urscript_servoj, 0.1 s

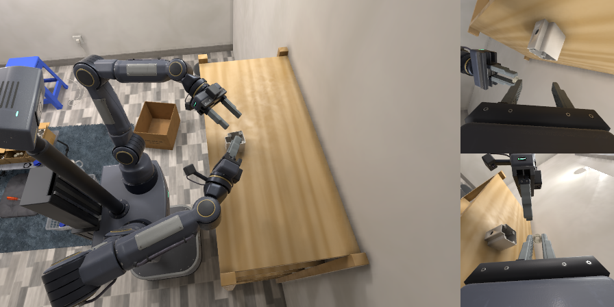R joints 2 5 20 93 67 44 22, 485 -13 1432, 44 90 -5, 34 -12 93, 17. L joints -9 -3 8 91 33 41 141, 485 82 1421, 64 -71 -31, 66 71 -25, 62. Torso joints 584. Camera 421 -388 2034, 6 49 -87, 99 -13 0
servoj([0.0418, 0.0908, 0.3550, 1.6263, 1.1658, 0.7680, 0.3801]) # right
rq_move(215) # right
servoj([-0.1581, -0.0536, 0.1330, 1.5944, 0.5705, 0.7167, 2.4529]) # left
rq_move(112) # left
set_torso([0.584])

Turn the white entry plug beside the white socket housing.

servoj([0.0436, 0.0480, 0.3588, 1.6572, 1.1533, 0.7216, 0.1395]) # right
rq_move(255) # right
servoj([-0.1832, -0.0334, 0.1832, 1.5233, 0.3111, 0.7826, 2.4048]) # left
rq_move(108) # left
